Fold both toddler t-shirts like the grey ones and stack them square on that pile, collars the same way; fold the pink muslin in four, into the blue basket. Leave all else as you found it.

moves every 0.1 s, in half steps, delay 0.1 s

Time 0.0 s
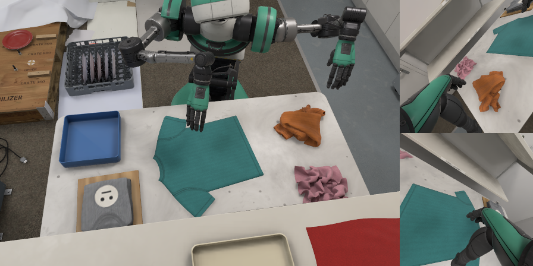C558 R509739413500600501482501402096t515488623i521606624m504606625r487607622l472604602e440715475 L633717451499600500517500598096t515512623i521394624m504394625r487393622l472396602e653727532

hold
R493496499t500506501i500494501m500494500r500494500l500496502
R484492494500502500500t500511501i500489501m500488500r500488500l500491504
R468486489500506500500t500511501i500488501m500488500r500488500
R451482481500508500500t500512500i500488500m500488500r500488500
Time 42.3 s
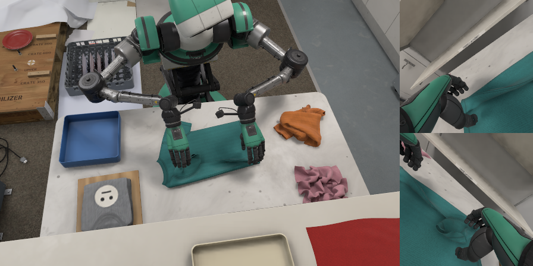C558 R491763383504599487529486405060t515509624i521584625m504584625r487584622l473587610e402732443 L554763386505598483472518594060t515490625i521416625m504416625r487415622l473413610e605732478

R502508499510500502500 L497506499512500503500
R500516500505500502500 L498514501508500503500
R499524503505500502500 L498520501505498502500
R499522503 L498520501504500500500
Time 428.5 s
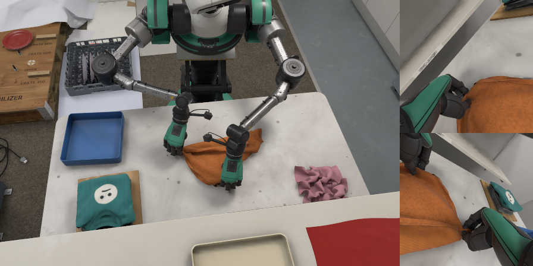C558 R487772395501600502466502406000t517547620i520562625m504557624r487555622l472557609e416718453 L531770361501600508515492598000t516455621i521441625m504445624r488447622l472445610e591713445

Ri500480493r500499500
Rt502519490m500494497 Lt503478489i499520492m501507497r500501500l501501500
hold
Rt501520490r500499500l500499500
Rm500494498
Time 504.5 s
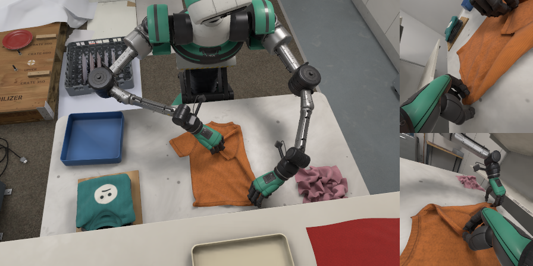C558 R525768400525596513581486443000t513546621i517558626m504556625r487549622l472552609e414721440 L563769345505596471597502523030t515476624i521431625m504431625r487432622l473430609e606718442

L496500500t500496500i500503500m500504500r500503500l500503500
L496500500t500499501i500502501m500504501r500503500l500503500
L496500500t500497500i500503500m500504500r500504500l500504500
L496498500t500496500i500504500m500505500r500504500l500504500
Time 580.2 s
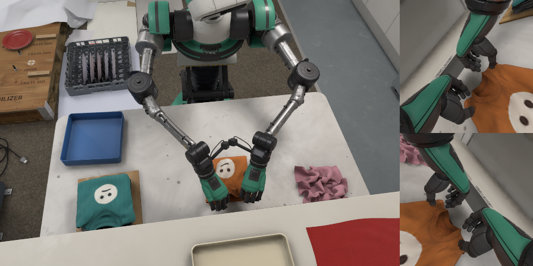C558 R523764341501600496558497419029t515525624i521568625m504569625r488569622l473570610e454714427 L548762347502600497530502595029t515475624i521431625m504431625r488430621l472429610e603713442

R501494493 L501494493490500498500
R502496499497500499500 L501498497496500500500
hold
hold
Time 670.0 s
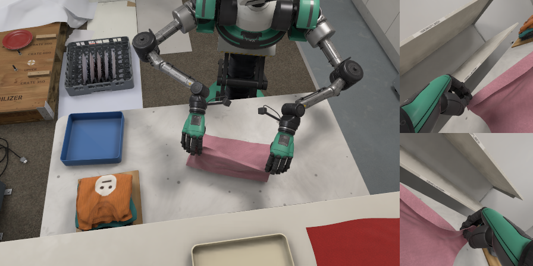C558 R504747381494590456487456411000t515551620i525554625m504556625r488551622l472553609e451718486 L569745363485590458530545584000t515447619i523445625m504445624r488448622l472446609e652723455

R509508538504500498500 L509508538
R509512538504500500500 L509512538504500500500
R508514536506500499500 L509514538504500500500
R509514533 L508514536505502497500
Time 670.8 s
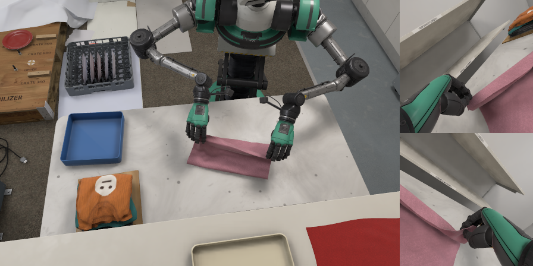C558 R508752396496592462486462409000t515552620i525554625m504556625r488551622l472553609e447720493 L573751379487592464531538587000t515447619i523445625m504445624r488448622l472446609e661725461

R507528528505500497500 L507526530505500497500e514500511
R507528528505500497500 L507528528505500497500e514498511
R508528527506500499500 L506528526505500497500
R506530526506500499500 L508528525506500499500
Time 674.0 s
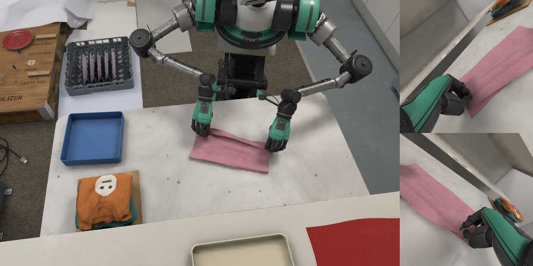C558 R513770416497598483486482403000t515552620i525554625m504556625r488551622l472553609e446723496 L578769398494598483533518593000t515447619i523445625m504445624r488448622l472446609e666727467

hold
R499498498500502500500 L501498502502500499500
R497498495502504499500
R496498491504504498500 L500498504502500499500
R497498488504504500500 L501500506504500498500
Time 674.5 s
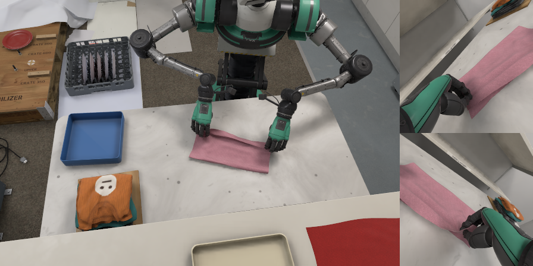C558 R512770415497599484484483403000t515552620i525554625m504556625r488551622l472553609e446723496 L578768399494599484533517593000t515447619i523445625m504445624r488448622l472446609e666727467

R498498490503506501500 L501498506504502498500
R498500490502506499500 L501498506504500498500
R497500493
R498498496
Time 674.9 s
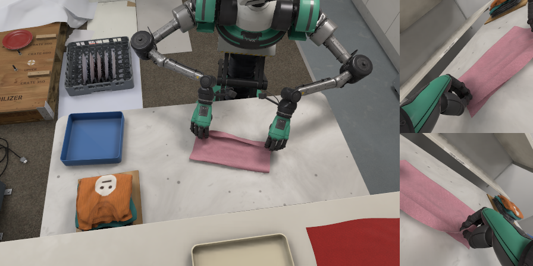C558 R512770413497599486480486403000t515552620i525554625m504556625r488551622l472553609e447723494 L578768400495599487533514593000t515447619i523445625m504445624r488448622l472446609e666727467

hold
hold
hold
R500500504508502498500t504516491i495486494m501494497r500501500l500501500 L503500505507500497500t503486493i497514494m501506498
R502498510516502497500t502505497i496491496m501497498r500503500l500503500 L504498509513500494500t502497499i498508497m500502499r500497500l500497500
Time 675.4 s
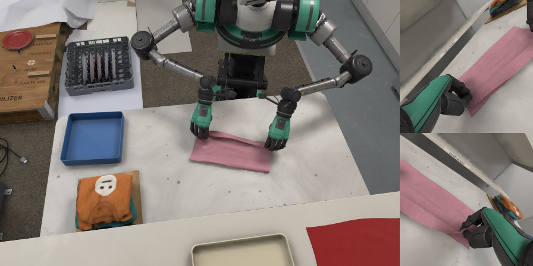C558 R512770412497599486480486403000t515552620i525554625m504556625r488551622l472553609e448723493 L578768400495599487533514593000t515447619i523445625m504445624r488448622l472446609e666727467

R503496512520500495500t501486503i497504499m500505500r500507500l500508500 L503496507514500493500t500516504i499497500m500494501r500490500l500490500
R502494513521500497500t501484505i500503500m500502501r500507500l500505500 L503494507516500492500t500517505i498498500m500497501r500494500l500494500
R502492514521500497500t501476505i498509500m500508501r500508499l499510500e502486490 L503492505516500492500t499525505i499492500m500491501r500492500l500492500
R505492520518500496500t501486503i499505501m500503501r500505500l500505500e500486491 L502490504515500495500t500513503i499495501m500497501r500498500l501498500
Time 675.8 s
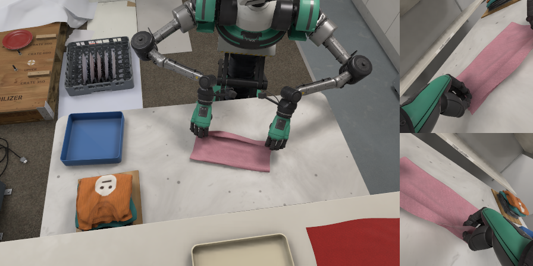C558 R512769415500600499479499402000t514543622i522557625m504559625r488556622l472559609e448722492 L579768402500600498533502594000t515457622i522443625m504441625r488441622l472439609e664725464

R507490523514500496500t500489500i499508500m500507500r500509500l500507500 L502488504512500497500t500510501i499492500m500493500r500493500l501493500e495486489
R507492528508500498500t500499500i500502500m500501500r500504501l501503500 L501486506507500497500t500501500i499498500m500498500r500497500l500497500
R507488528504500500500t500496500i500506500m500506500r500508500l501507500 L500480504t500506500i500493500m500494500r500492500l500492500
R507490528t500491500i500510500m500510500r500510500l501510500 L503480505t500501500i500498500m500499500r500498500l500498500
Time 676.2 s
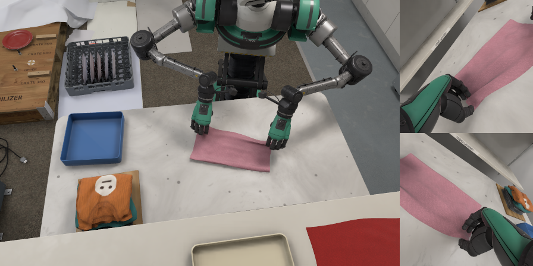C558 R513767420502600510479510403022t515528624i521565625m504565625r488565621l472566610e448720491 L579765403503600506533493594021t515472625i521435625m504435625r488435622l473433609e663723462

R506484522t500489500i500511500m500511500r500510500l500511500 L502478504t500506500i500493500m500494500r500493500l500493500
R506480517r500508500l500508500 L501480502t500505500m500495500
R502486510 L501486502
R502494504t500499500
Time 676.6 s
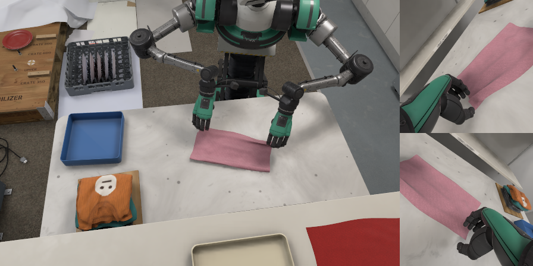C558 R515764425502599511479511403042t515518625i521575625m504575625r488575622l473577610e447719492 L580761404503600507533493594031t515476625i521429625m504430625r488429622l472427609e663722462

L500498500
hold
R500498500
R498490501500496500500 L502496499
R498480501499494498500 L506492499
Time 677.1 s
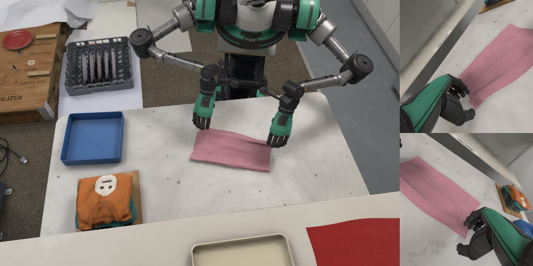C558 R515764426502599511479511403044t515517625i521576625m504576625r488577622l473578610e447719492 L580761404503600507533493594035t515478625i521428625m504428625r487427622l472425609e663721462

R496468502499490498500 L510488498498500501500
R491458500498486501500 L514486498496500502500
R486460498498482501500 L519482498
R481466498497480499500 L521480497498500501500
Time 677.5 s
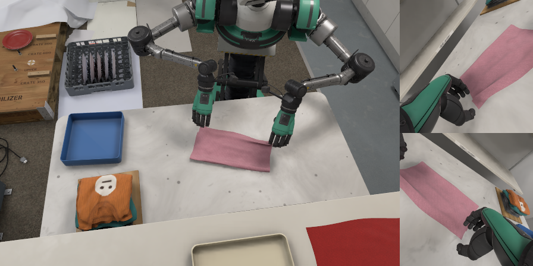C558 R514757426501599510487510401044t515517625i521576625m504576625r488577622l473578610e446716494 L582758404503600505533494594035t515478625i521428625m504428625r487427622l472425609e665720463

R473472495497480499500 L521478497496500502500
R468474493498478501500 L521478497
R462476489500478500500 L521478497498500501500
R457478485499478498500 L520478495498500501500
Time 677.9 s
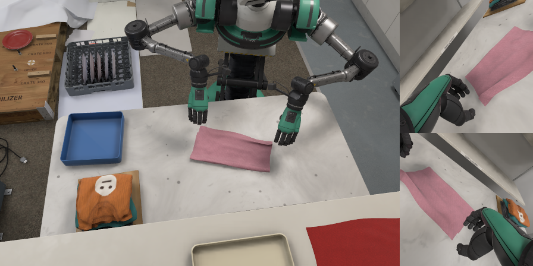C558 R508751424500600509502509400044t515517625i521576625m504576625r488577622l473578610e442713499 L586754403502600503534496594036t515478625i521428625m504428625r487427622l472425609e668719465

R450482484497478499500 L520478495496500502500
R446486484498480501500 L521478497
R445490482498482501500 L519480498498500501500
R449494482497484499500 L516482497496500502500
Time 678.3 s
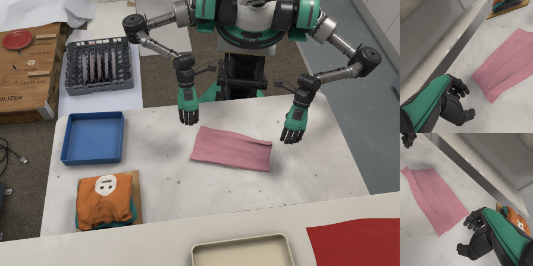C558 R498747421499600508519508402044t515517625i521576625m504576625r488577622l473578610e439711505 L590749402501600501534498594036t515478625i521428625m504428625r487427622l472425609e671717468

R461496488497488499500 L512488497
R472498493500492500500 L508492498
R487500495500496500500
hold
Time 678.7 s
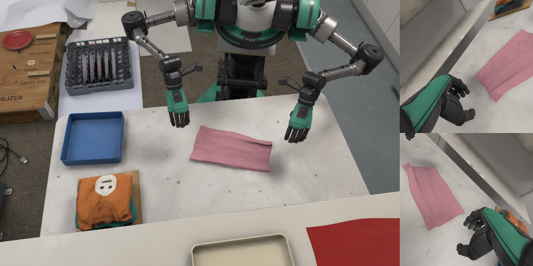C558 R489746418499600506528507404044t515517625i521576625m504576625r488577622l473578610e438710509 L593746401500600500534500594036t515478625i521428625m504428625r487427622l472425609e673716469

hold
hold
R504500503500496500500t500501500i500499500m500499500r500496500l500496500 L496500502t500497500m500501500r500503500l500503500
R508500503500490500500t500508499i500497500m500498499 L494502501t501492499i500503500m500502500
R512500503500482500500t500503500i500498500m500497500r500498500l500500499 L487506502500498500500t500498500i500502500m500503500l500502500
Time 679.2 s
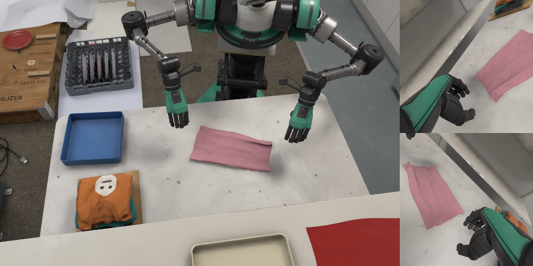C558 R489746417498600506530506405044t515517625i521576625m504576625r488577622l473578610e438710509 L593746401500600500534500594035t515478625i521428625m504428625r488428622l472426609e673716469

R520502504497476499500t500504500m500498500r500498500l500499500 L483508501500496500500t500497500m500501500
R524506504497472499500t501510498i500494499m500496499r500499500e501498497 L479512501500496500500t500502500i500501500m500501500
R525508506499468498500t500502500i500499500m500499500 L477514502500494500500
R527508505499468498500t500498500i500499500 L479514503500494500500t500502500
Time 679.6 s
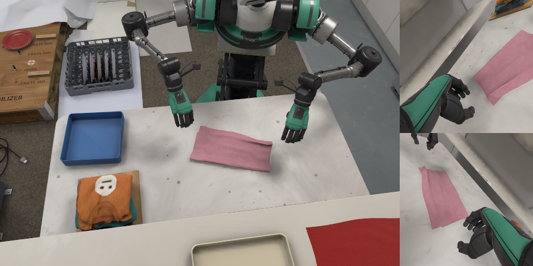C558 R493747418498600505545505411034t515524624i521573625m504573625r488573622l473575609e439710508 L589748402500600500531500595029t515474624i521430625m504430625r488430622l472428609e670717467

R529514506497468499500 L479516503500496500500
R529514506496466497500 L480516500500496500500
R529516504498466496500 L480516500500496500500
R529518504499468498500 L483516501500494500500
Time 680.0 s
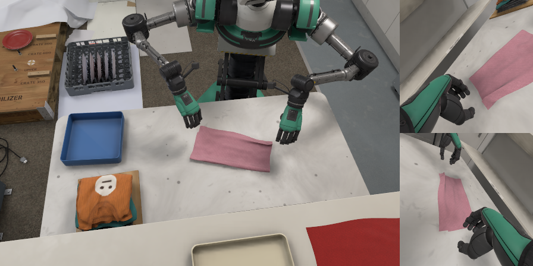C558 R499750419498600503566503425035t515522624i521572625m504572625r488573622l473575610e439712506 L585752402500600500528500596030t515476624i521431625m504431625r488430622l472428609e667719464

R531520505497468499500 L483518501500494500500
R531520505497468499500 L485518501e489502492
R531522505499466498500 L487518500500496500500
R530528503499466498500 L488518499
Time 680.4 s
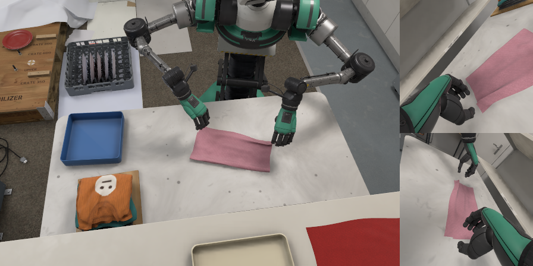C558 R505754420499600501582501443035t515522624i521572625m504572625r488573622l473575610e441715502 L581756402500600500524500597030t515476624i521431625m504431625r488430622l472428609e664720462

R532532502499468498500 L487522502500496500500
R530536503500472500500e513512476 L489520501498496501500
R526536503500474500500 L492518502500496500500
R519528502500480500500 L496514502
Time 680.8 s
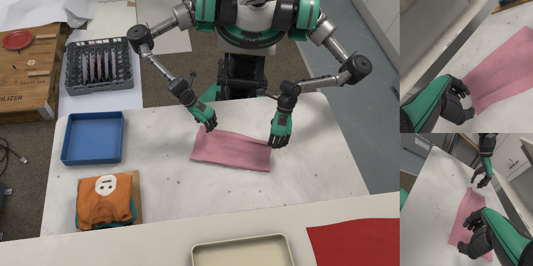C558 R512761421500600500594501465035t515522624i521572625m504572625r488573622l473575610e444719497 L578760402500600500521500598030t515476624i521431625m504431625r488430622l472428609e662722461

R514518502500488500500 L496508502
R507508501500494500500 L498504501
R503502501
hold
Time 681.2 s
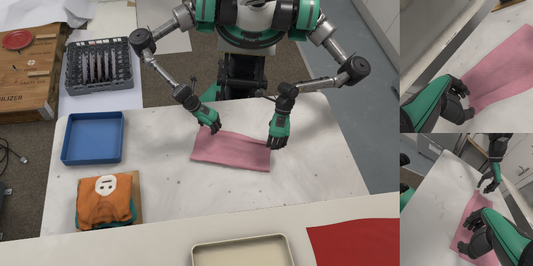C558 R515766421499600500597501475035t515522624i521572625m504572625r488573622l473575610e446721494 L578762402500600500520500598030t515476624i521431625m504431625r488430622l472428609e661723461

hold
R498502501 L500502500
R498504501 L500506500
R500506500 L498512501
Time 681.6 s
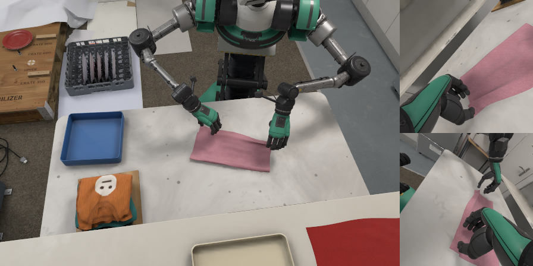C558 R515766421500600500597501475035t515522624i521572625m504572625r488573622l473575610e446721494 L578763402500600500520500598030t515476624i521431625m504431625r488430622l472428609e661724461

R500510500 L497516499498498501500
R500512500499502498500 L497518499
R498512501 L498518501
R498508501 L498514501
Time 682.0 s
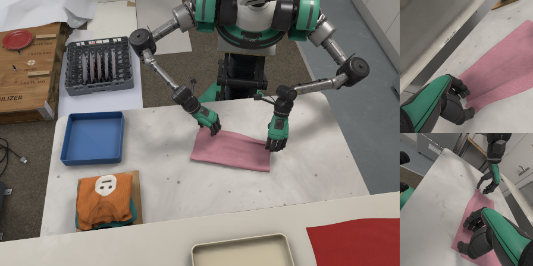C558 R515769421500600500597500474035t515522624i521572625m504572625r488573622l473575610e446721495 L577767401500600500520500598030t515476624i521431625m504431625r488430622l472428609e661725461

R500504500 L500510500
hold
hold
hold
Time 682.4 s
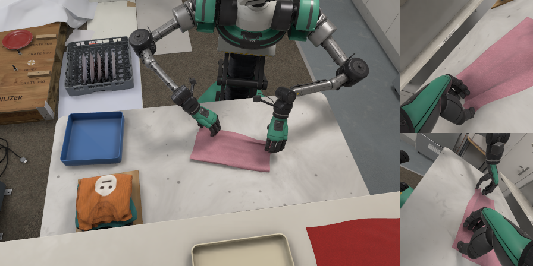C558 R515770421500600500597500474035t515522624i521572625m504572625r488573622l473575610e446722495 L577769401500600500520500598030t515476624i521431625m504431625r488430622l472428609e661726462

Lt500498500m500501500r500502500l500503500
Lt500492498i500504499m500502499
Lt500498500i500501500m500501500
Lt500493498i500504499m500503499
Lt500502501i500500501m500501500
Lt500498500i500501500
Lt501493498i500504499m500502499r500503500l500502500
Lt500502500i501500500m500500501
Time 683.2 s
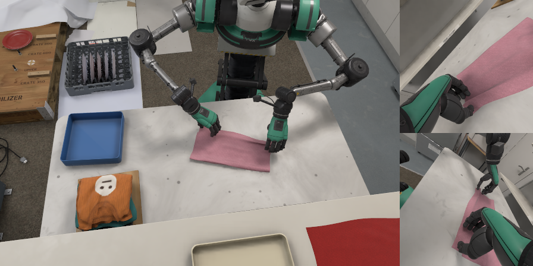C558 R515770421500600500597500474035t515522624i521572625m504572625r488573622l473575610e446722495 L577769401500600500520500598023t515471624i521433625m504433625r488432622l472431609e661726462

Lt500495499i500504500m500501500
Lt499504502i500499501m500500501
Lt500499500i500501500m500501500
Lt501492498i500504499m500504499
Lt500500501i500502500m500504500r500502500l500503500
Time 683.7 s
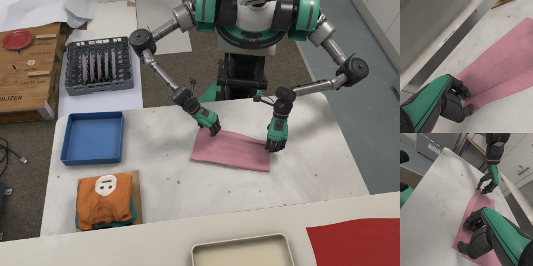C558 R515770421500600500597500474035t515522624i521572625m504572625r488573622l473575610e446722495 L577769401500600500520500598019t515469624i521436625m504434625r488435622l472433609e661726462

Lt500497500i500502500m500501500
Lt499505502i500499501m500501501r500502500
Lt500497499i500502500m500501500r500506500l501505500
Lt501491497i500505498m500504499l501505500
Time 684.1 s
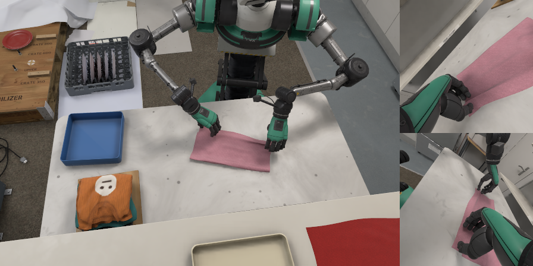C558 R515770421500600500597500474035t515522624i521572625m504572625r488573622l473575610e446722495 L577769401500600500520500598013t515466624i521438625m504437625r488437622l472435609e661726462

L499500498t500501500i500501500m500501500r500503500l500502500
Lt500496499i500502499m500502499r500502500l500503500
Lt500492497i500505499m500502499
Lt499503502i500500501m500501501r500498500l500499500
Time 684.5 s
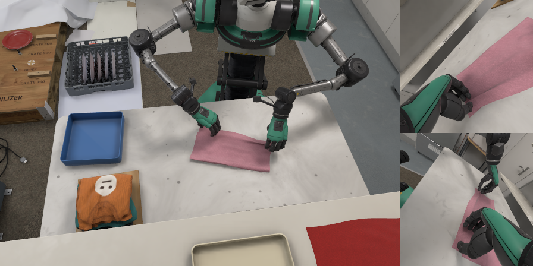C558 R515770421500600500597500474035t515522624i521572625m504572625r488573622l473575610e446722495 L577769401500600500520500598008t516463623i521440625m504439625r488442622l472439609e661726461

Lt500502501i500499501m500500501r500502500l500501500
Lt500498500i500501500m500502500r500503500l500502500
Lt500504501i500499500m500501500r500499500l500498500
Lt500502501i500499500r500502500l500502500
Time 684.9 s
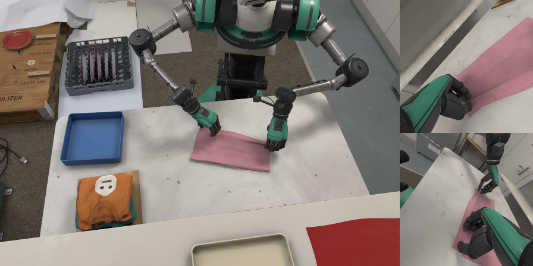C558 R515770421500600500597500474035t515522624i521572625m504572625r488573622l473575610e446722495 L577769401500600500520500598005t515461623i521442625m504441625r488443622l472441609e661726461

Lt500499500i500501500m500501500r500502500l500503500
Lt500501500i500499500m500501500r500502500l500502500
Lt501494498i500503499m500502499r500502500l500502500
Lt500501501i500500501m500502500r500503500l500503500
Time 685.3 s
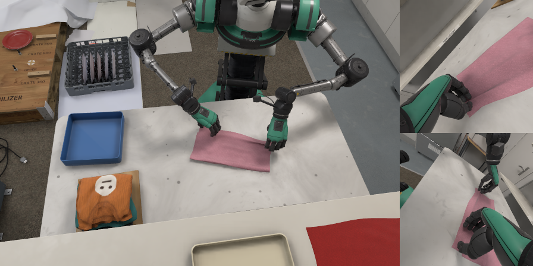C558 R515770421500600500597500474035t515522624i521572625m504572625r488573622l473575610e446722495 L577769401500600500520500598004t515462623i521442625m504442625r488445622l472443609e661726461

L500498500t500499501i500502501m500504500r500506500l500506500
Lt499500502i500502501r500506500l501506500
Lt500497501i500505500m500505500r500505499l501505500
Lt500496500i500506500m500505500
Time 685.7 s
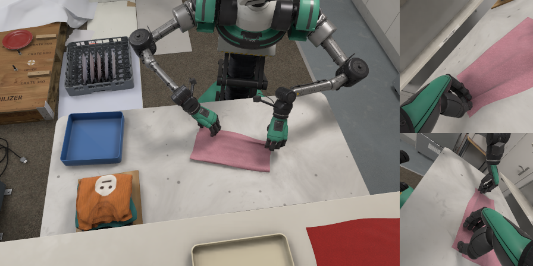C558 R515770421500600500597500474035t515522624i521572625m504572625r488573622l473575610e446722495 L577769401500600500520500598000t515461625i521444626m504446625r487451622l472449610e661726461

Lt500494499i500506499m500505500
Lt500493499i500507498m500505500
Lm500504499
Lt501493498m500502499
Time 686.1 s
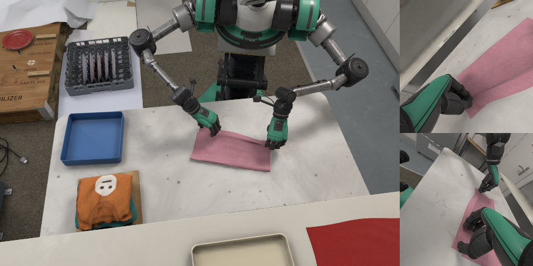C558 R515770421500600500597500474035t515522624i521572625m504572625r488573622l473575610e446722495 L577768401500600500520500598000t515458625i521449626m504451626r487453621l473451610e660726461

Lt502482492i498511496m501505497
Lt504471485i498517492m501508495
Lt505469483i497520491m501509495
Lt505471484
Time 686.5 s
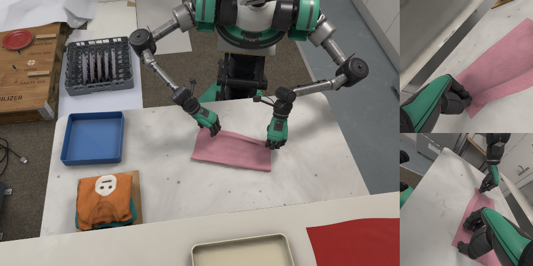C558 R515770421500600500597500474035t515522624i521572625m504572625r488573622l473575610e446722495 L577768401500600500520500598000t513453623i519447626m504453624r487453621l473451610e660726461

hold
Lm502507496
Lt505475486
Li496517492
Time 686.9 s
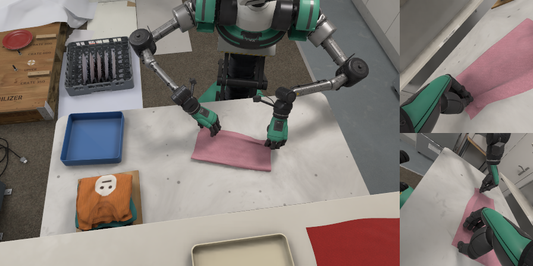C558 R515770421500600500597500474035t515522624i521572625m504572625r488573622l473575610e446722495 L577769401500600500520500598000t514450622i523451625m503453624r487453621l473451610e660726461

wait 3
R500500500
R500504500
R501510502
R501512502
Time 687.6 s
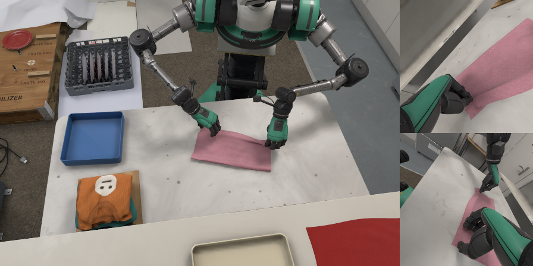C558 R515770421500600500597500474035t515522624i521572625m504572625r488573622l473575610e446722495 L577769401500600500520500598000t514449622i522450626m503453625r487453621l473451610e660726461

R500510500
R500508500
R500506500
hold
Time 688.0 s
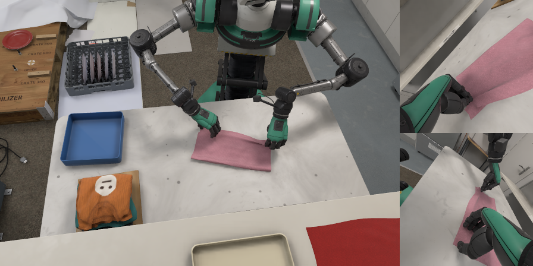C558 R515772421500600500597500474035t515522624i521572625m504572625r488573622l473575610e447723495 L577768401500600500520500598000t514449622i522450626m503453625r487453621l473451610e660726461

Rt499499500
hold
hold
Rt499499501
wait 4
Rt499500500i500501500l500501500
Rt500503499m500499500r500495500l500495500
Rt500508499i500497500m500498500
Rt500513497i500494499m500497499r500495500
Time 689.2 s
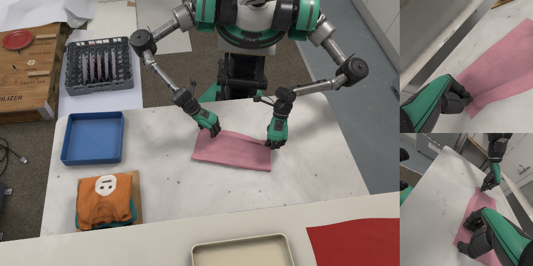C558 R515772421500600500597500474036t515522624i521573625m504572625r488572622l473574610e447723495 L577768401500600500520500598000t514449622i522450626m503453625r487453621l473451610e660726461

Rt501514497i500493499m500497499
R501504502t501517495i500491498m500495499r500498500l500498500
R501504502t501511497r500498500l500497500
Rt500505499i500496500m500496500r500497500
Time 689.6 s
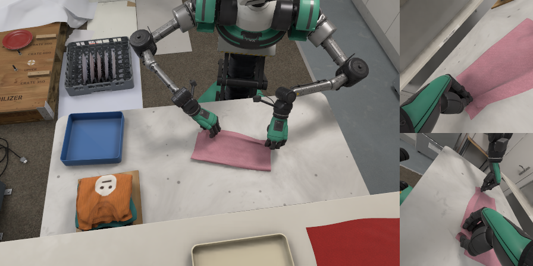C558 R515772421500600500597500474015t516537621i521565624m504568624r488567622l473570610e447723495 L577769401500600500520500598000t514449622i522450626m503453625r487453621l473451610e660726461

R500504500t500497502i500500501r500497500l500497500
Rt499493503i500502501r500497500l500497500
R498506501t499493503i500502501m500500501r500497500l500496500
Rt499494502i500503501r500497500
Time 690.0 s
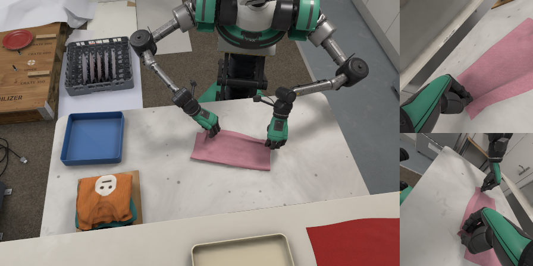C558 R516772421501600500597499474010t516538622i521561624m504564624r488563622l473565610e447723495 L577768401500600500520500598000t514449622i522450626m503453625r487453621l473451610e660726461

hold
Rt500495501i500503501
R500506500t500493502i500504501m500502501r500504500l500504500
Rt500492502i500502501m500500501
Ri500504501m500501501r500502500l500501500
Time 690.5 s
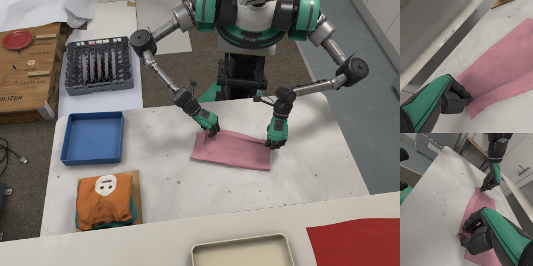C558 R516772421501600500597499474014t515535623i521563624m504564624r488561622l473564610e447723495 L577768401500600500520500598000t514449622i522450626m503453625r487453621l473451610e660726461

R500508500t500496501r500498500l500498500
R501506502t500505499i500498500m500499500r500496500l500496500
Rt501513496i500493498m500497499
Rt502518494i500491497m500496498
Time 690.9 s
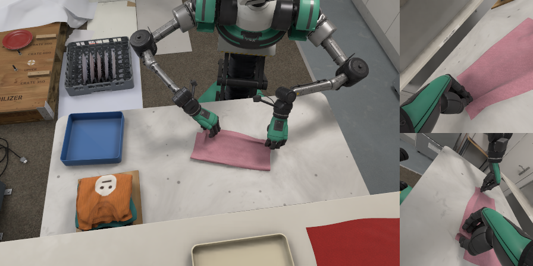C558 R516772421500600500597500474017t515533623i521565625m504564625r488562622l473564610e447723495 L577768401500600500520500598000t514449622i522450626m503453625r487453621l473451610e660726461

R500506500t502521491i500489496m500494498
Rt502515494r500499500
Rt501512495l500499500
Rt502510496i499492498r500499500
